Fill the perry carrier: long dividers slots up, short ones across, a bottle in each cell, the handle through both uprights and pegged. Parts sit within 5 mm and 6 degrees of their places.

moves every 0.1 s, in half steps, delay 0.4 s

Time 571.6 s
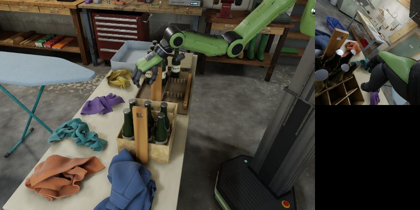C539 R484622443486598511408491462042t514518624i524575625m506575626r490540566e579592475

R472476604499526499500
R482482607499528499500
R492492611500528497500
R502502609501528493500
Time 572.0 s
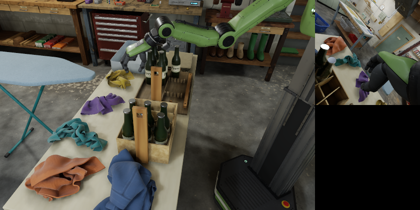C539 R472615462483598511403486480042t514518624i524575625m506575626r490540566e572586483

R509510607502528491500
R517520604502528491500
R524528605502528491500
R528530603502528491500
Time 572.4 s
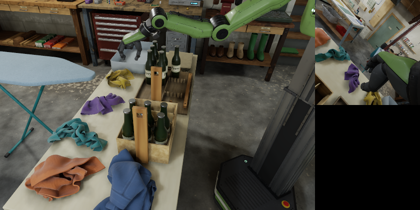C539 R468612483487598514401487500042t514518624i524575625m506575626r490540566e569581493

R531532600504526490500
R534534597504526490500
R535532599504526493500
R538530598504526493500
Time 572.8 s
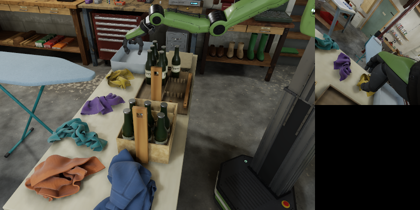C539 R470616506497599516402493520042t514518624i524575625m506575626r490540566e569579502

R541530598504526493500
R540526590504524496500
R536522580504522498500
R529516564503518500500
